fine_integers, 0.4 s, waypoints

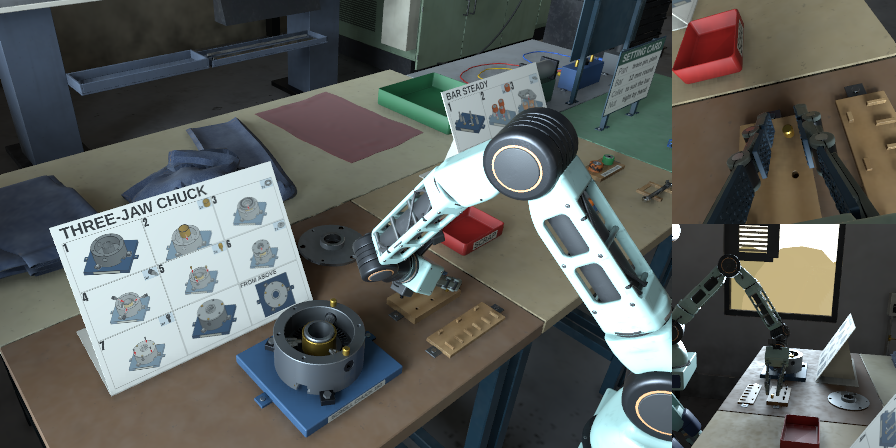R 451 -209 51, -13 -79 -59, -99 16 1, 26. Camera 69 690 805, 50 -67 -55, -79 -61 3
45147,-20949,5056,15020,-17641,7522,2626

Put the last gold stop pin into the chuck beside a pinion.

45100,-20925,4263,15064,-17627,7553,2628
